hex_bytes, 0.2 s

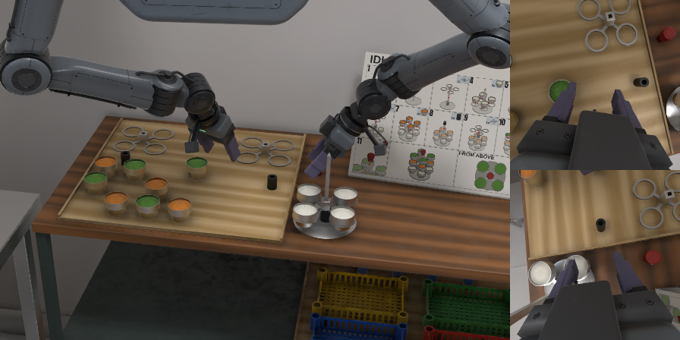R 149 958 1660, -56 82 9, 16 0 99, 63. L -62 960 1720, 25 88 41, 85 1 -53, 63. Base. Camera 1057, 1 51 86, 100 -2 0

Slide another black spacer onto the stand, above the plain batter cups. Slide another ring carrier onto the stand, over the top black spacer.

8D78318DC80381880354086459886F87085772F549800800800
